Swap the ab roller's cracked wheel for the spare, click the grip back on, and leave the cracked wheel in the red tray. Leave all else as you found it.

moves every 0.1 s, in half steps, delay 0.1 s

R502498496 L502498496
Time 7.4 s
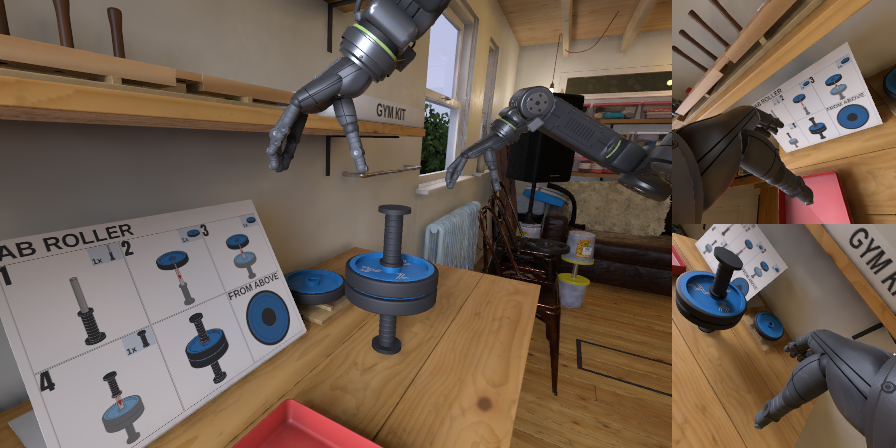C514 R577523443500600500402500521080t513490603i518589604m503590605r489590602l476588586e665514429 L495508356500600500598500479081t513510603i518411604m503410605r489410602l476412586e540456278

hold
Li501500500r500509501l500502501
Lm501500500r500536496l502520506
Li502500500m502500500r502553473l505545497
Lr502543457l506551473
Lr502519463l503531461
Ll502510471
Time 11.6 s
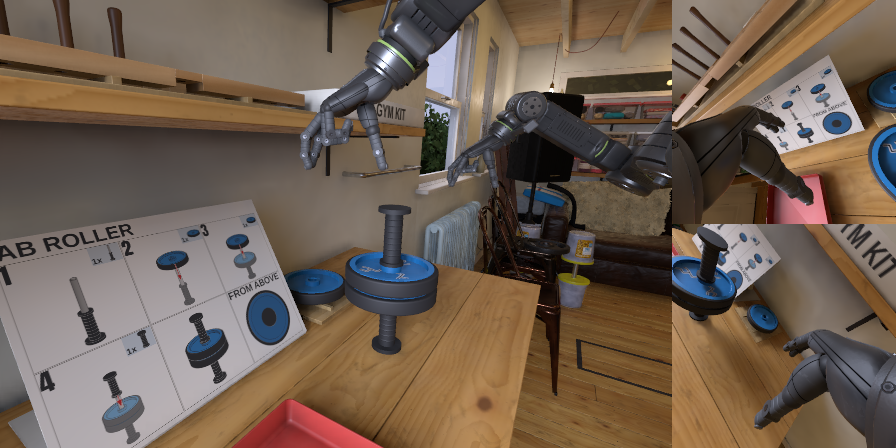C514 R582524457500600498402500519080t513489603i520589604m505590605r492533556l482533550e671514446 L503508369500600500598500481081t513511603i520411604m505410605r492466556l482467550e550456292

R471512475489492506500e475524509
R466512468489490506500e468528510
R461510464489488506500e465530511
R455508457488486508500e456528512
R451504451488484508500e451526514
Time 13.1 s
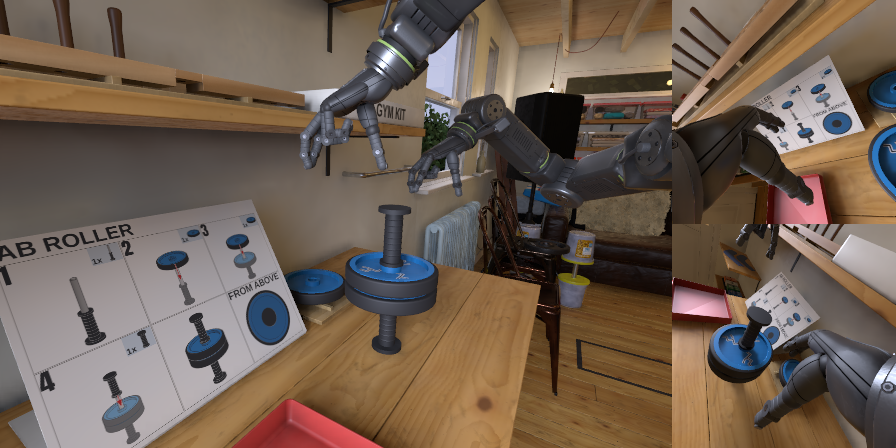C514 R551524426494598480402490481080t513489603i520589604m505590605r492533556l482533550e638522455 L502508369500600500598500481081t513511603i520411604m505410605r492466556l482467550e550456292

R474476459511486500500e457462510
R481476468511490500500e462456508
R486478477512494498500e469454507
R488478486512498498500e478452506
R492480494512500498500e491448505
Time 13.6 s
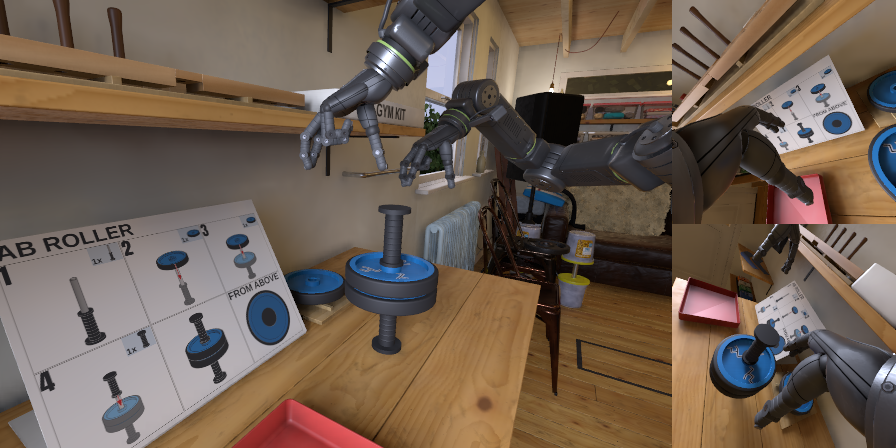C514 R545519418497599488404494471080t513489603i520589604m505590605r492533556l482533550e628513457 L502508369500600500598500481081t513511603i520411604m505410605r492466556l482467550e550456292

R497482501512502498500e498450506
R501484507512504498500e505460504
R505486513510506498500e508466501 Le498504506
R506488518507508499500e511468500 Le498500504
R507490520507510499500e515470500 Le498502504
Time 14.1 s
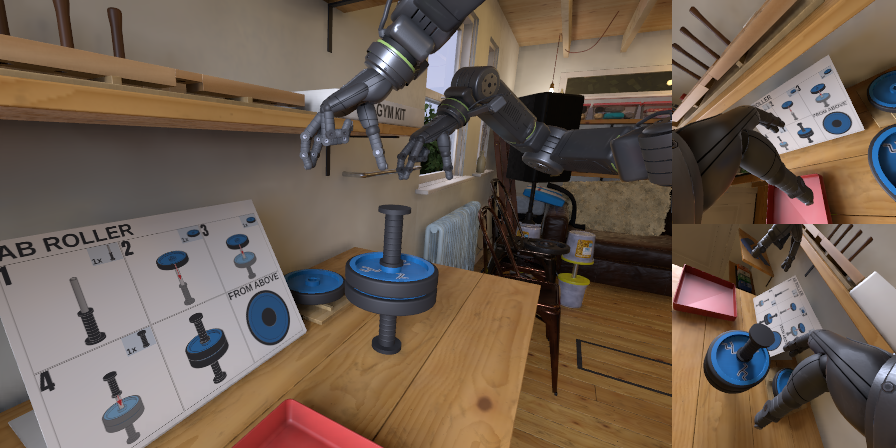C514 R544516419499600497404498472080t513489603i520589604m505590605r492533556l482533550e628503458 L502508369500600500598500481081t513511603i520411604m505410605r492466556l482467550e550456292

R507490520504510500500e516478498
R509490521504510500500e516484498
R509492519503510499500e516488498
R509494519503510499500e516490498
R508496516500508500500e516492498
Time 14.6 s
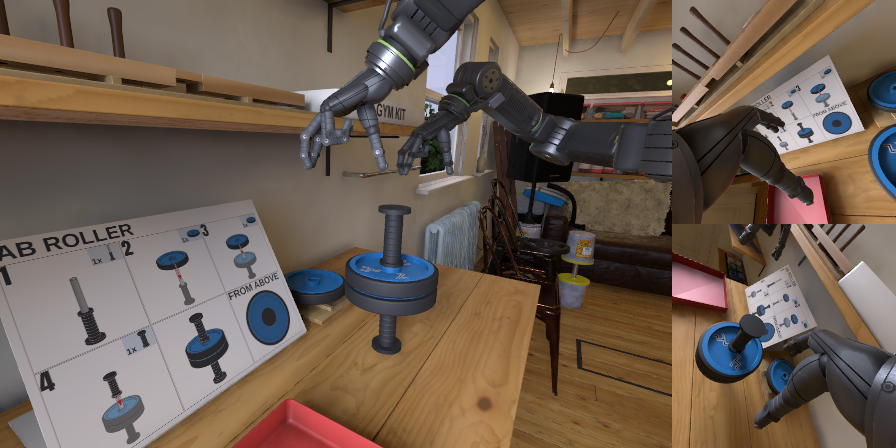C514 R545514424500600500402500480080t513489603i520589604m505590605r492533556l482533550e631497458 L503508369500600500598500481081t513511603i520411604m505410605r492466556l482467550e550456292

R507496514500508500500e512494498
R507496509500506500500e512496498
R507498509500506500500e509498499
R506498507e506500500
Re503500499
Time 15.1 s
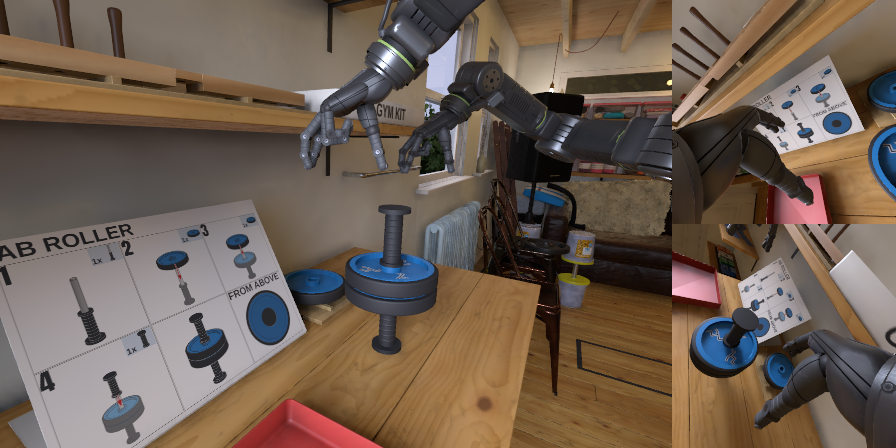C514 R547513428500600500401500485080t513489603i520589604m505590605r492533556l482533550e634496458 L502508369500600500598500481081t513511603i520411604m505410605r492466556l482467550e550456292

hold
hold
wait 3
R503498497
R504496495
hold
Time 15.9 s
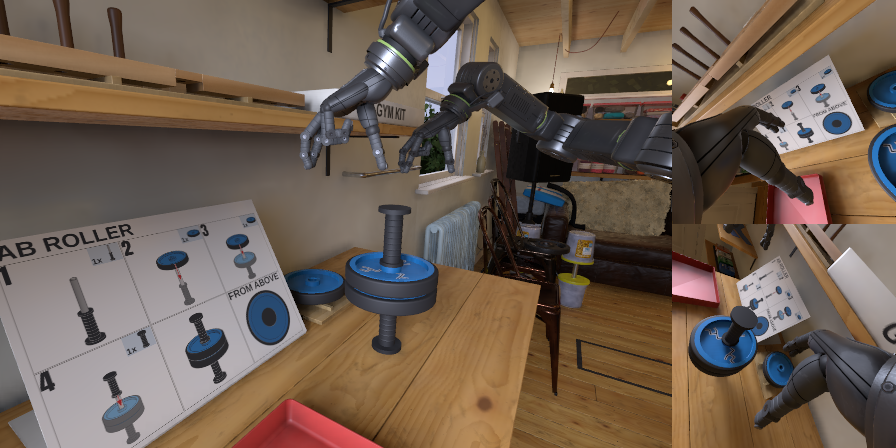C514 R547513429500600500401500486080t513489603i520589604m505590605r492533556l482533550e635496458 L502508369500600500598500481081t513511603i520411604m505410605r492466556l482467550e550456292

hold
hold
R492502488 L504506495504500500500
R480508476 L508516492510498498500
R461514458 L512530488519498497500
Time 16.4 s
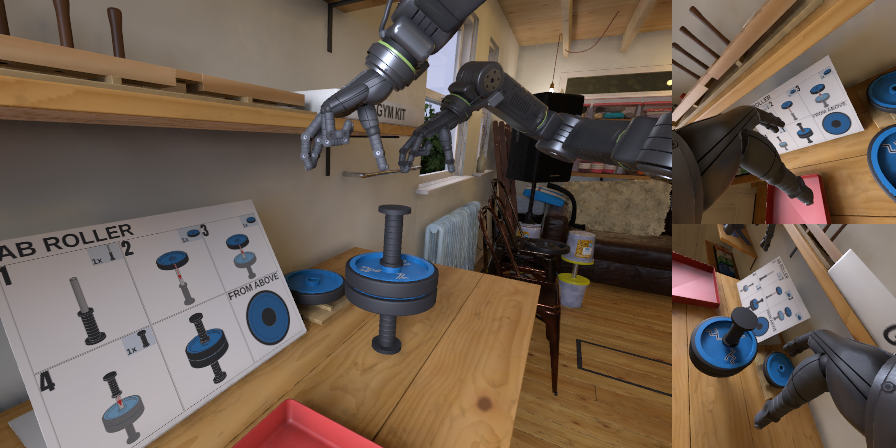C514 R546514428500600500401500486080t513489603i520589604m505590605r492533556l482533550e635496458 L503509369500600501598500481081t513511603i520411604m505410605r492466556l482467550e550456292

R445516440500502500500e436480497 L516544483526498496500
R434514418e415470491 L519556480535496495500
R430508402 L522564479540496493500
R437506400499500502500 L524568480542496492500
R449504409 L524570480542496492500
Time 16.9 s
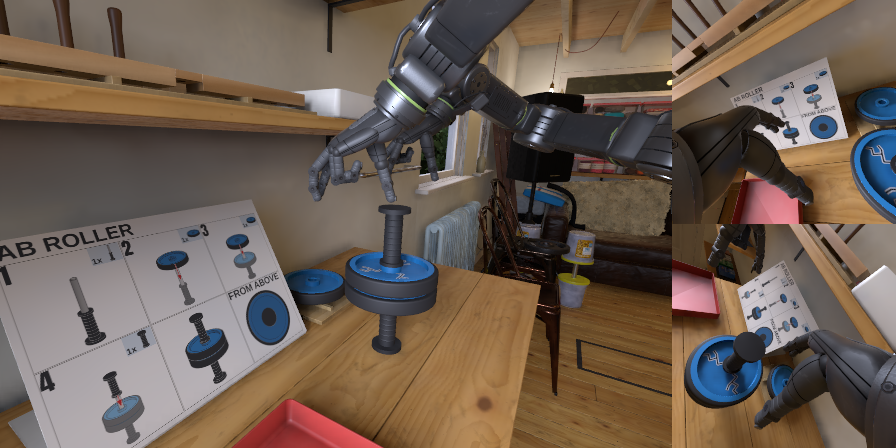C514 R533517412501600500401501487080t513489603i520589604m505590605r492533556l482533550e619491457 L506520367503597524599501483081t513511603i520411604m505410605r492466556l482467550e546459281

R464504431 L523570481542496492500e476548444
R477502451 L523568481542496492500e474560444
R489500474 L520566482542496492500e473576441
L520566482542496492500e473594441
L518568482544496492500
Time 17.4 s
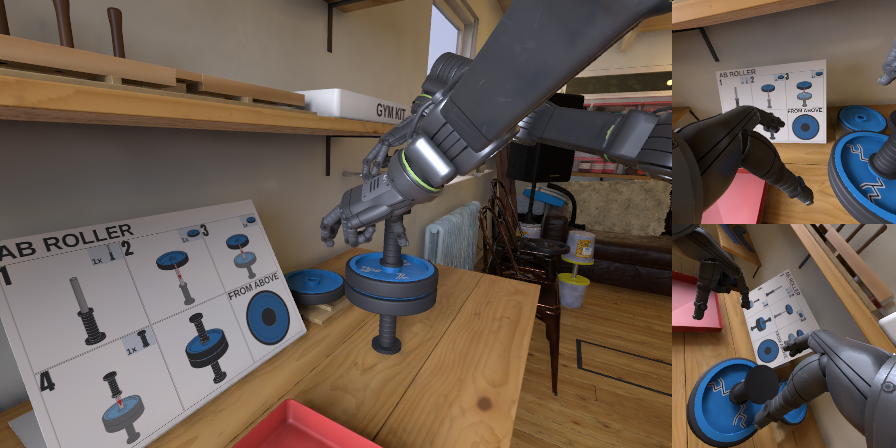C514 R526518400500600500401500487080t513489603i520589604m505590605r492533556l482533550e606487453 L511535364508584554599500487081t513511603i520411604m505410605r492466556l482467550e541471268

L518570484544496492500
L518576484544494492500
L518580484544494492500
L521584485544496492500
L523584486544496492500e545680449
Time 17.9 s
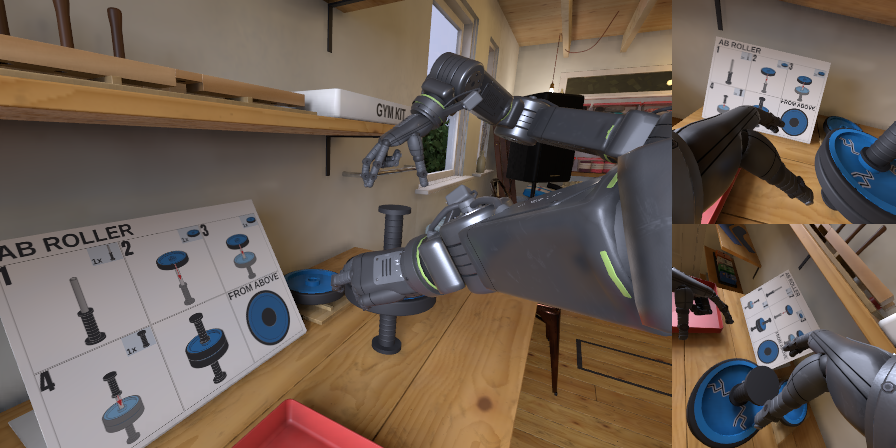C514 R526518400500600500401500487080t513489603i520589604m505590605r492533556l482533550e605488453 L515551362510561579599497490081t513511603i520411604m505410605r492466556l482467550e538500254

L523584486544496492500e568688457
L523586486544494492500e590688466
L521582487544494494500e612682480
L523578492544494494500e630674500
L521568502542494494500e640662523
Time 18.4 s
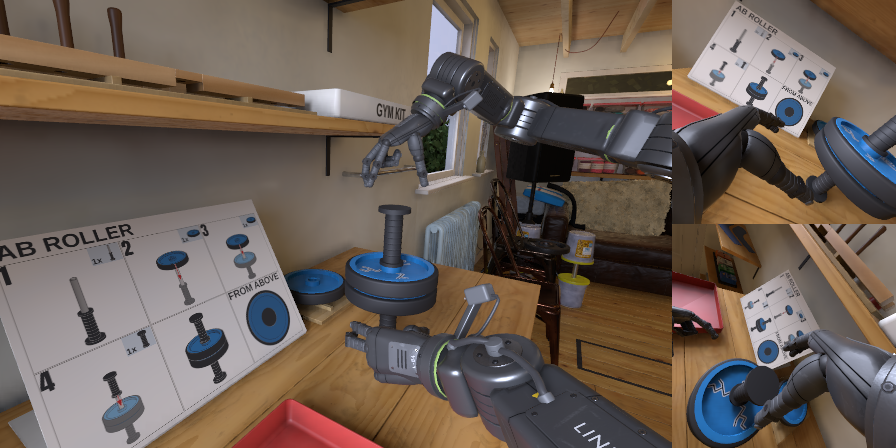C514 R526517400500600500401500487080t513489603i520589604m505590605r492533556l482533550e605488453 L520568360511531594599494490081t513511603i520411604m505410605r492466556l482467550e552539245

L517562516539492495500
L516556546528492496500
L516550576514494497500e574580604
L515536593
L512520592
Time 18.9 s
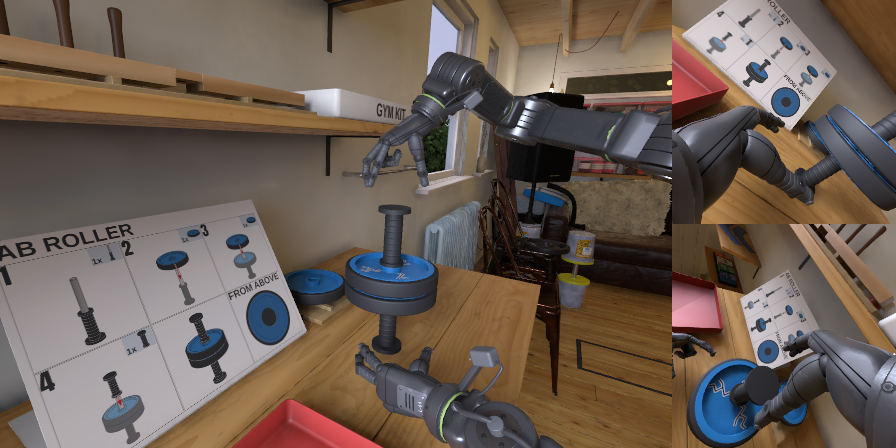C514 R526517400500600500401500487080t513489603i520589604m505590605r492533556l482533550e605488453 L524580369508510599599493492081t513511603i520411604m505410605r492466556l482467550e577567257

L507510572
L503504549
L503500525
hold
hold
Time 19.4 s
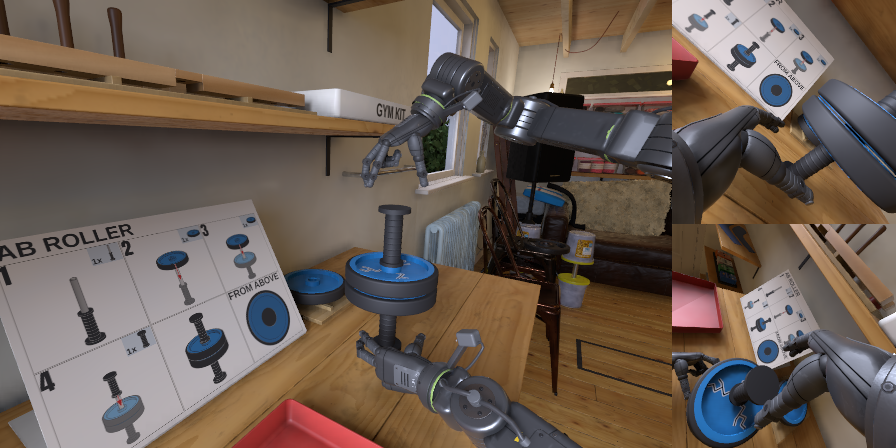C514 R526518400500600500401500487080t513489603i520589604m505590605r492533556l482533550e605487453 L525583382508510599599493493081t513511603i520411604m505410605r492466556l482467550e580571272

hold
hold
hold
L502498496
hold
hold
L502498496
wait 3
R501510498 L504498528t500495501i500508501m500506500
R501522498 L507498557t500489501i500514501m500511500
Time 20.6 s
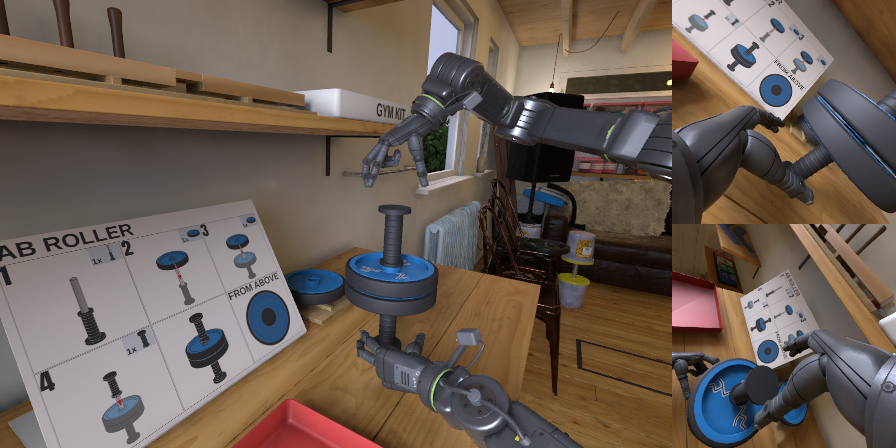C514 R526518400500600500401500487080t513489603i520589604m505590605r492533556l482533550e605487453 L525582382508510599599493493081t513511603i520411604m505410605r492466556l482467550e580571272

R503528499 L508498579t500488501i500513500m500512500
R502526501 L507500581t500488500i500511500m500512500
R503522499 L508500564t500488500i500512500m500512500
R502520496 L506498544t500488500i500512500m500512500
R502518494 L504498521t500488500i500512500m500512500
